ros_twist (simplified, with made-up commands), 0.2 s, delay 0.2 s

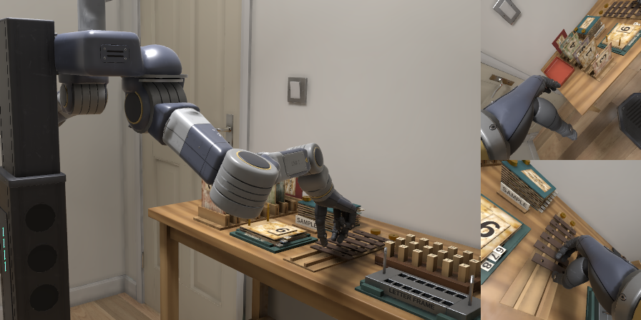R 480 -323 43, 3 0 -100, 100 7 3, 29, tips 15 25 124, 24 68 125, 6 69 125, -10 40 66, -21 39 60. L 307 275 259, -12 0 -99, -96 24 12, 96, tips 15 12 123, 21 -106 124, 4 -106 125, -13 -107 122, -28 -104 102. Base. Camera -396 -1170 443, 57 80 -18, 81 -58 2

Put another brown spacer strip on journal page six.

right_twist: {linear: {x: -0.009, y: 0.029, z: -0.012}, angular: {x: 0.00, y: 0.00, z: 0.12}}
right_gripper: {position: 0.029}
right_thumb: {thumb_x: 0.000, thumb_y: 0.000, thumb_z: 0.000}
right_index: {index_x: 0.000, index_y: 0.000, index_z: 0.000}
right_middle: {middle_x: 0.000, middle_y: 0.000, middle_z: 0.000}
right_ring: {ring_x: 0.000, ring_y: 0.000, ring_z: 0.000}
right_little: {little_x: 0.000, little_y: 0.000, little_z: 0.000}
left_twist: {linear: {x: 0.000, y: 0.000, z: 0.000}, angular: {x: 0.00, y: 0.00, z: 0.00}}
left_gripper: {position: 0.096}
left_thumb: {thumb_x: 0.000, thumb_y: 0.000, thumb_z: 0.000}
left_index: {index_x: 0.000, index_y: 0.000, index_z: 0.000}
left_middle: {middle_x: 0.000, middle_y: 0.000, middle_z: 0.000}
left_ring: {ring_x: 0.000, ring_y: 0.000, ring_z: 0.000}
left_little: {little_x: 0.000, little_y: 0.000, little_z: 0.000}
cmd_vel: {linear: {x: 0.000, y: 0.000}, angular: {z: 0.00}}
